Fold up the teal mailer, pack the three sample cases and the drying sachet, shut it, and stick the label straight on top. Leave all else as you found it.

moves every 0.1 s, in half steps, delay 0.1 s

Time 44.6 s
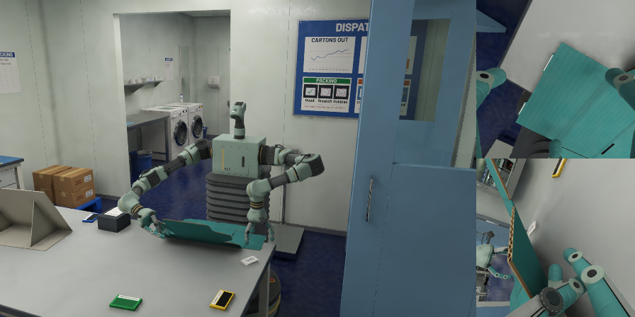C515 R421680604579537452469593519030t500534630i513512655m485508655e384652702 L526696622503600500429503430124t500570647i561465647m440465646e588611636

L504526502
L501526503
Rm501499500 L501528503
L501534503503500499500
L503534503m499500501
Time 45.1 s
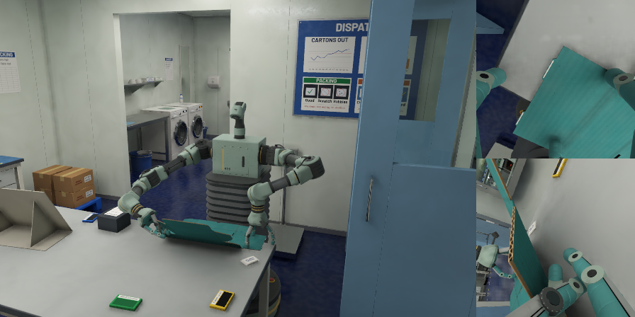C515 R421680604579537452468593519029t500534630i513512655m486508655e384652702 L526699621502600499428501430123t500569647i561465647m440464646e589613636

Rm499499500 L503534503t500502500
Lm499501502
Rm498500501 Lm499502502
Lt500503500
Lt500504500m499503502
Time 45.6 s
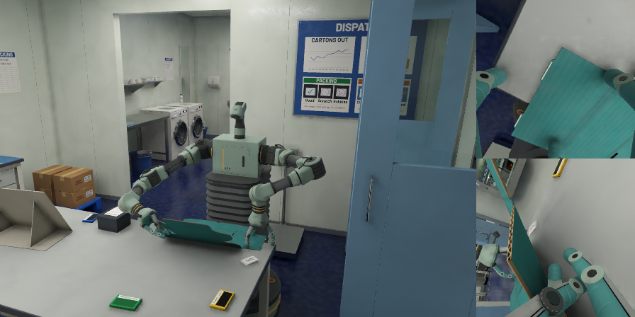C515 R421680604580537452469593519030t500534630i513512655m484508656e385652702 L526700621499600500428499430123t500568647i561465647m440463646e590614636

R503494499500498500500m498501500
R510470498502494501500m499500500 Lt500505500m499504502
R517442496501486503500
R523414497501480503500m500499500 Lt500506500
R523400501503474503500
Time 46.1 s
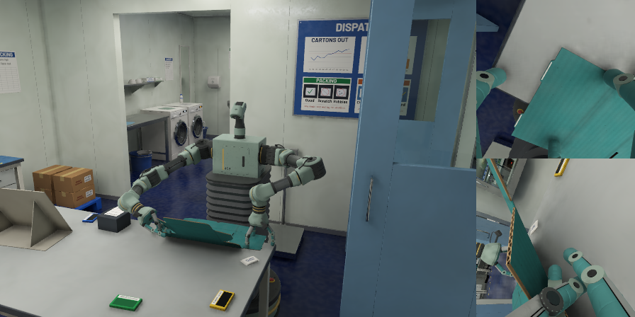C515 R423676604581537455467593518031t500534630i513512655m483509656e385648699 L526699621499600501428500431123t500568647i561465647m440464647e590614636

R527402513503472503500 Lm498505501
R529412525502472505500m501499499 Lt500506500
R535430540502472505500m501499499 Lt500507499
R540444549502470505500e492458499
R548458557503468503500 Lt500507499
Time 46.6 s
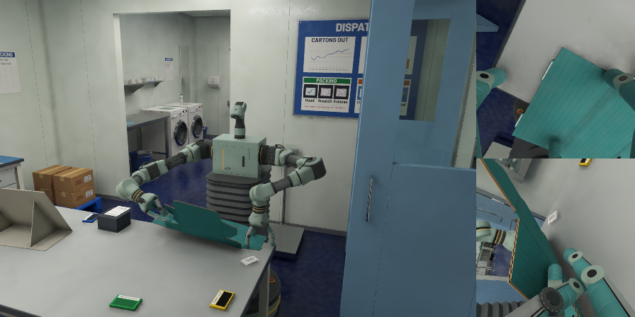C515 R428659608587540470462592513029t500534630i513512655m485508655e385638696 L526699621499600501428499431123t500569647i561465647m440464647e590614636

R553464561503464503500m500499500 Lm498505501
R558472563501462503500m499500500
R562476565500462504500
R565492563500464504500m499499500 Lt500504500
R565508563500466504500m499498500
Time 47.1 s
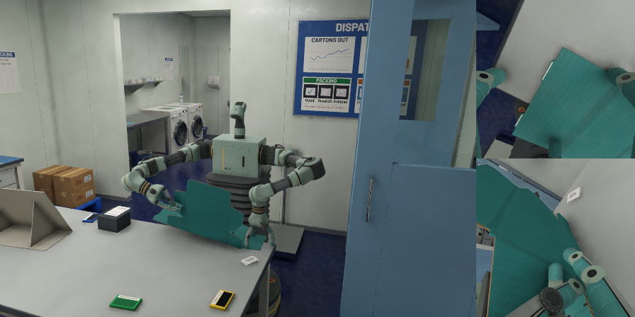C515 R438654620590543490458590504028t500534630i513512655m487508654e384633696 L526700621500600502428501431125t500572646i561465646m440464646e589614636

R568526561500476504500 Lt500503500
R570538557500488504500 Li500499500
R572546551501496507500 Lt500502500m498506501
R570550544500502511500m498500501
R571556538500504515500m498501501 Li499500500
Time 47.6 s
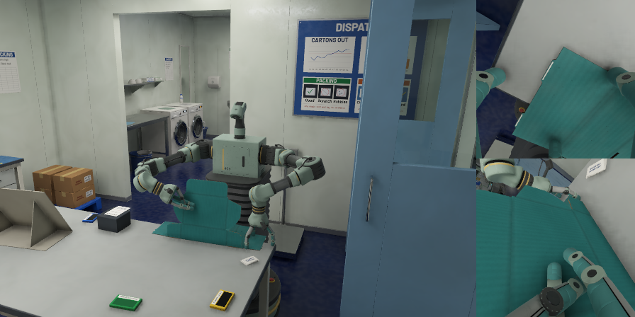C515 R451659631589546501454589499027t500534630i513512655m487505654e382638699 L526700621500600502428501431126t500572646i561465646m440465646e589614636

R568560530499504517500m497502502 Lt500501500
R555564525501504520500m495503502
R537564520501502520500m494504502
R524564514501502520500 Lt500500501i499500501
R515564511501502520500m495504501 Lm498506502
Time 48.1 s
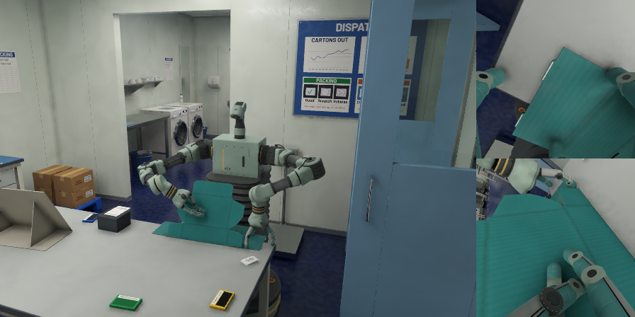C515 R461672637582557499443582500030t500534630i513512655m484507656e382642700 L526700621500600502427501431126t500572646i561465646m439465646e589614636

R511562505501502520500m496504501
R508560497501502520500 Lt500499501
R506558492501502520500
R505554489501502520500m497505501 Li500501500
R507548494501502520500 Lt500497501i497502501m503505502
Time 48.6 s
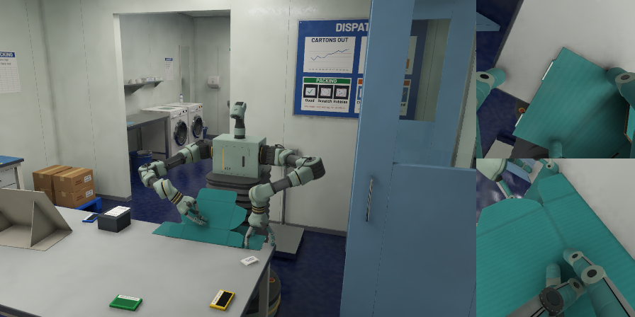C515 R463682636575566499434575501028t500534630i513512655m486503655e384643698 L526700621500600502427501431125t500571647i560464647m439464647e589614636

R509540504501500520500m493511502 Lt500493501i492505501m509506502
R511536511501500518500m490513503 Lt500492501i491506502m510507502
R512534518501500513500m486516504 Lm509507502
R512536518m485518505 Lt500494501i494504501m507506502
R511540520t500501499m484522505 Lt500496501i497502501m506506502
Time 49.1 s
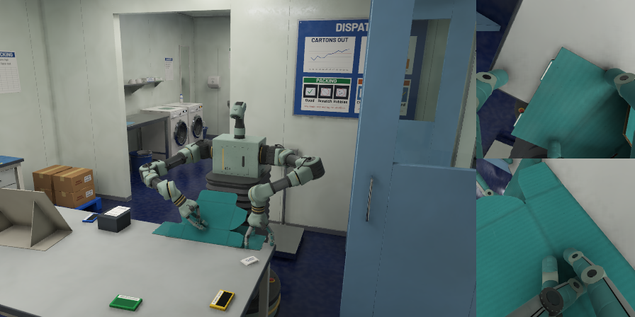C515 R463687636568573497427568501023t500534630i513512655m495494651e385641697 L526700621500600502428501431122t500569647i558467648m440463646e589614636

R511540520m482522505 Lt500497501i498501500m504506502
Rt500501499m480523505 Lt500498501i500501500m503505502
Rm479525505 Li501500500m502504502
Rt500502499m478526505 Lt500499501m501504502
Ri499499500m477528504 Li501499500
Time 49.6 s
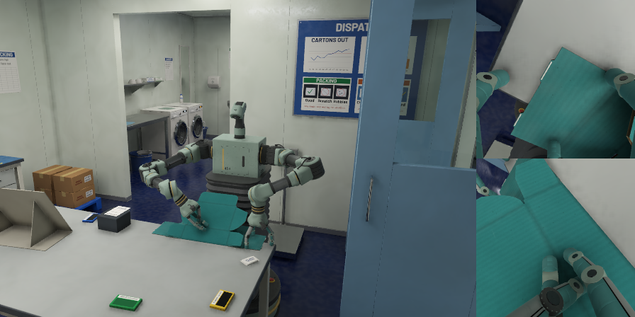C515 R463688637567574496426567500023t500534630i513512655m495495651e385641697 L526700621500600501428501431122t500570647i557467647m440463646e589614636

R509534515506500500500t500501499i498499500m477529504 Lt500499500m501503501
Ri498500500m481527504
R504528512m480528506 Li502499499m501503501
R498516504506500496500t500498502m477531507 Li502499500
R495500496506500492500m479531508 Lt500499501m501503502
